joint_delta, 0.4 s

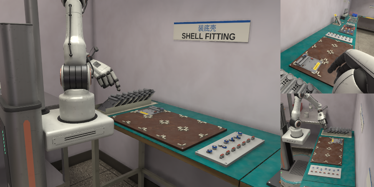R joints -66 12 121 -68 90 148, 393 292 148, 43 6 -90, 19 -98 3, 72, tips 22 3 177, 21 130 178, 9 62 106, -14 57 94, -31 56 85. Torso joints 484. Base. Camera -341 -998 456, 58 78 -23, 81 -59 2

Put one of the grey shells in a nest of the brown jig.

R468543488477501573500t500500500i500500500m500500500r500500500l500500500 B500500500
